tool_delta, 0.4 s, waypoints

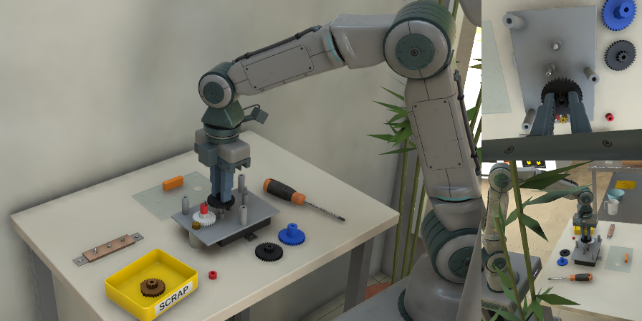R -21 668 1059, 0 100 -1, 66 -1 -75, 16. Camera 1617, 1 49 87, 100 -2 0

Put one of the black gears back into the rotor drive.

R500500510500500500484
